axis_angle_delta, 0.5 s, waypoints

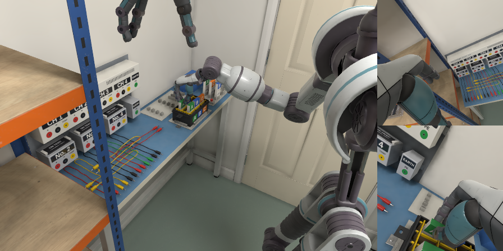R 622 -475 920, 11 -4 -99, 95 -29 12, 11, tips 21 42 153, 29 72 155, 6 73 154. L 495 152 1451, 0 0 -100, -100 0 0, 119, tips 21 14 152, 30 -130 154, 6 -130 154. Base. Camera 273 730 1651, 20 -79 -58, -96 -28 4

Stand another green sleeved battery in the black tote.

right position: 0.0 0.0 0.0; gripper: 1.5; thumb: 0.0 -0.2 0.0; index: 0.0 0.2 0.0; middle: 0.0 0.1 0.0
left position: 0.0 0.0 0.0; thumb: 0.0 0.0 0.0; middle: 0.0 0.0 0.0
base: 0.0 0.0 0.0
